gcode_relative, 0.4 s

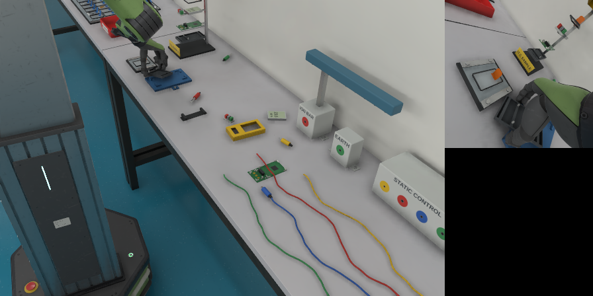R 283 -436 823, -18 4 -98, 49 -86 -13, 71, tips 15 4 124, 24 90 125, 7 90 125, -10 40 66. Base. Camera -1160 -117 1635, 71 -30 -64, -39 -92 0

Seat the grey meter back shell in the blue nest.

G91 G1 X0.0 Y0.2 Z-0.3 A0.0 B0.0 C0.0 S59.7
M100 (thumb) -0.1 6.7 0.0
M100 (index) 0.0 -6.2 0.0
M100 (middle) 0.0 -4.7 0.0
